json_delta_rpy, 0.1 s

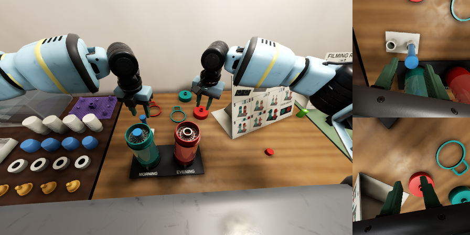R 538 -143 151, 0 0 -100, 50 87 0, 32. L 492 118 167, 0 0 -100, -24 -97 0, 47. Base. Camera 175 -4 518, 63 -4 -77, -6 -100 0

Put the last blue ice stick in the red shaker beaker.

{"left": {"position": {"x": 0.0, "y": -0.2, "z": -5.1}, "rotation": {"roll": 0.0, "pitch": -0.1, "yaw": 0.0}, "grip": 0.35}}
